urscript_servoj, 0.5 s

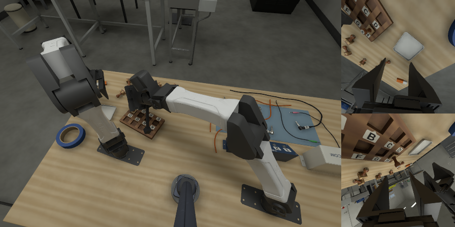R joints 73 45 64 19 97 27, 245 300 908, 34 72 -61, -74 60 29, 54. L joints -52 -4 112 70 75 -21, 217 457 925, 22 -13 -97, -50 84 -23, 60. Camera -93 23 1453, 53 18 -83, 32 -95 0
servoj([1.2712, 0.7859, 1.1131, 0.3317, 1.6863, 0.4689]) # right
rq_move(70) # right
servoj([-0.9150, -0.0664, 1.9560, 1.2210, 1.3132, -0.3628]) # left
rq_move(50) # left

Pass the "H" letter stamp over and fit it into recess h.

servoj([1.2753, 0.6467, 1.1939, 0.3851, 1.6864, 0.4689]) # right
rq_move(50) # right
